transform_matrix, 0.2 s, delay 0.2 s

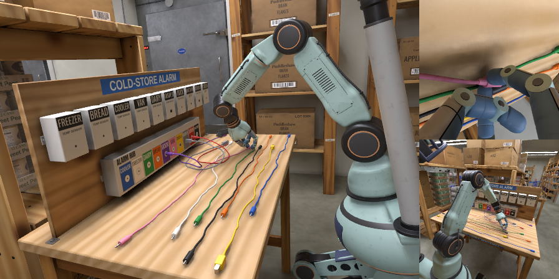R 381 -220 17, -26 -52 -81, -35 -73 59, 17, tips 0 28 103, 10 0 142, -12 1 143. Base. Camera 103 909 371, 37 -89 -26, -93 -36 -8
matrix: 0.897 -0.354 -0.263 0.381 -0.441 -0.728 -0.525 -0.220 -0.006 0.587 -0.810 0.017; gripper: 0.017; thumb: 0.000 0.028 0.103; index: 0.010 0.000 0.142; middle: -0.012 0.001 0.143
base: 0.000 0.000 0.000

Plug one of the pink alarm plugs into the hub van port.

matrix: 0.982 -0.152 -0.115 0.347 -0.191 -0.800 -0.568 -0.210 -0.006 0.580 -0.815 0.046; gripper: 0.023; thumb: 0.000 0.029 0.102; index: -0.016 -0.003 0.124; middle: 0.013 -0.004 0.126
